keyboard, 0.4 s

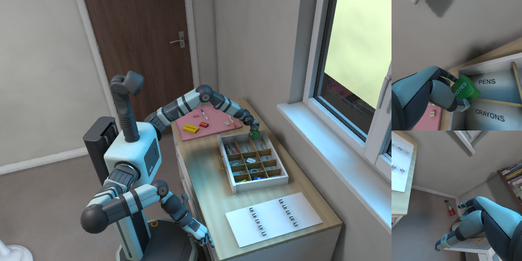R -72 1033 676, 1 100 0, 87 -1 -49, 61, tips 13 -11 103, 12 90 104, 5 37 62, -8 34 55. L 250 1165 1471, 0 100 0, -64 0 -77, 31, tips 12 -9 105, 13 -68 106, 6 -38 53, -8 -36 47. Base. Camera 2025, -5 60 79, 100 9 0

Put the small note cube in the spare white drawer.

R> x1 L> d34 f1 s88 e3 x15
